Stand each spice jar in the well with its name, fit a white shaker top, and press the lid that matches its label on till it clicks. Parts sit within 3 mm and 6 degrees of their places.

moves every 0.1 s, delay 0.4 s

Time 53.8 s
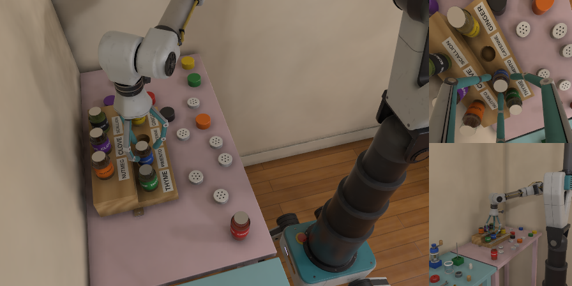C552 R453675390497600497570500428055t500467699i530517699m470517699e506588467

R559493454
R560499453501500499500
R561503453501500498500
R561506452e489508465
R560508453501500498500
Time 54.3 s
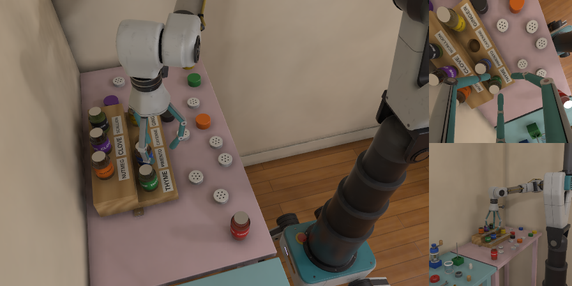C552 R470665376497600498570500428057t500466699i531517700m470517700e504584463

R560509453
R560510454501500499500
R558510455
R554510458
R543510466
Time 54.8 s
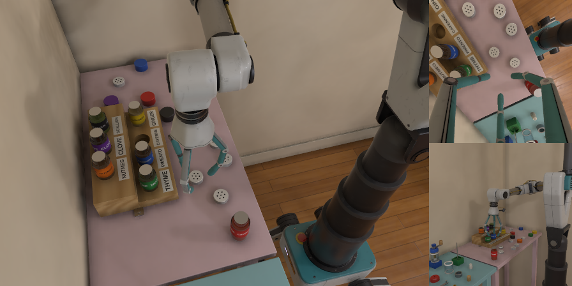C552 R493668357499600499570500428057t500466699i531517700m470517700e499588449

R531509476500500499500
R519506486
hold
hold
hold
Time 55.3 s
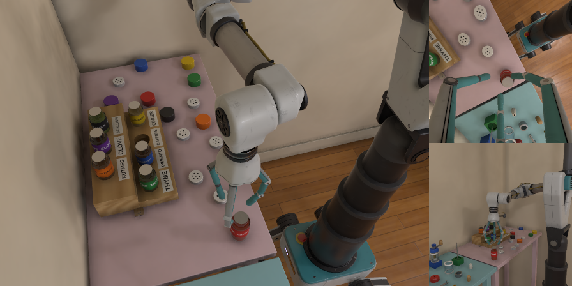C552 R512672342499600500570500428057t500466699i531517700m470517700e497594432

hold
R501506500
R501513500
R501521500
R501524499
R501523499
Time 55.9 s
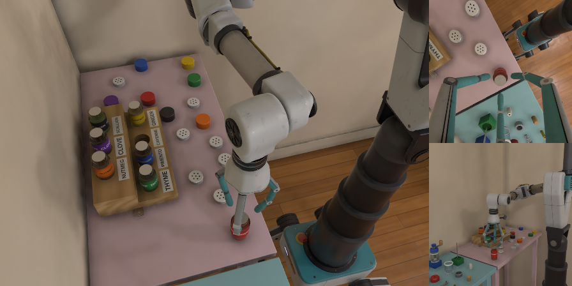C552 R514673340500600500570500428057t500466699i531517700m470517700e497595430

R501519499t500502500i497499500m503498500
R501513499t500508500i492496500m508495500
R501508499t500511501i489494500m510494500
Rt500507499i490495498m509495498
Rt500515495i479488492m521488492
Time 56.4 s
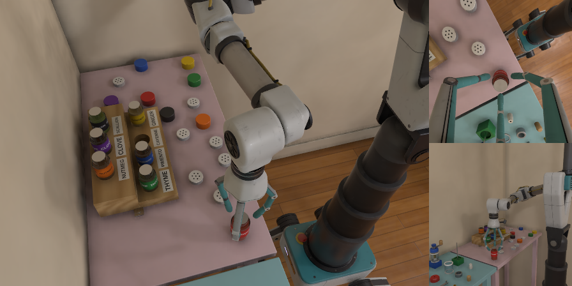C552 R514682340500600500570500428056t500466699i530517700m471517700e498599430

Rt500524491i468482486m532481486
Rt500528490i464480484m537479484
hold
Rm536479484
R498495503
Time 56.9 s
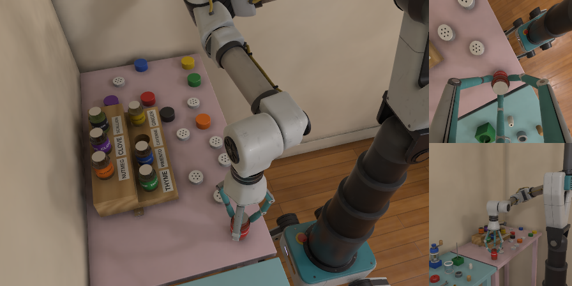C552 R514684340500600500570500428038t500475698i522512699m478512699e499601430

R493487508e497487512
R482477518
R471469530
R462465539
R456465545
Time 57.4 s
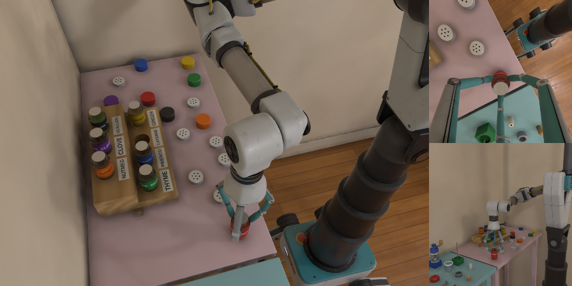C552 R513683341500600500570500428037t500476698i522513699m478513699e498600431

R454466547
R453467548
R453468548500500500500
R453468548
R452469548500500499500
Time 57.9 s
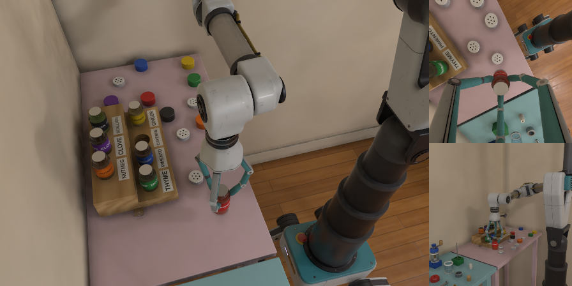C552 R499671356500600499570499428037t500476698i522513699m478513699e499590448

R452470548e514480537
R452473549e514482533
R451476549500500500500e514485530
R451481550e514491527
R450488551e512495522
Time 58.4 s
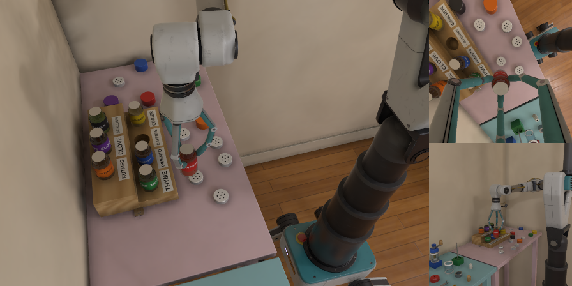C552 R480659376501600499570498428037t500476698i522513699m478513699e504582464

R451500551500500500500e511499519
R453515548e508506513
R460531541e506511509
R470544530
R482547519
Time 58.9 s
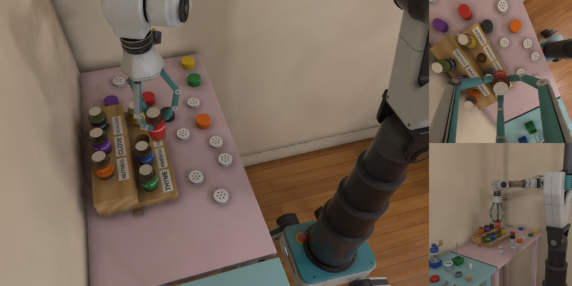C552 R460653396502600498570498429037t500476698i522513699m478513699e509577474

R491540510500500501500
R497528504
hold
hold
hold
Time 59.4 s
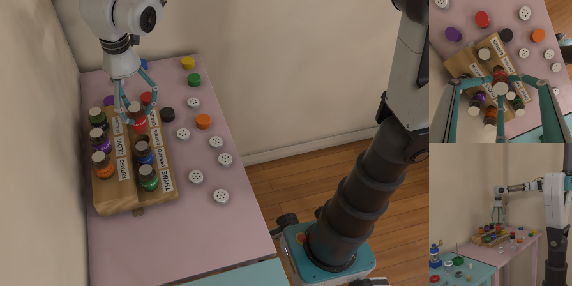C552 R448668409502600498570497428037t500476698i522513699m478513699e510583476

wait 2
R502504498
R502509497
R503513497
R502514498t500525492i464481484m537478483
R502514499
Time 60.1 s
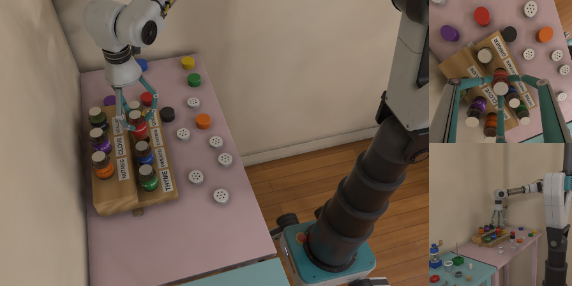C552 R448672409502600498570497429037t500476698i522513699m478513699e510585476

R501513500
R501512499
R501510499
R502508499
R502505499
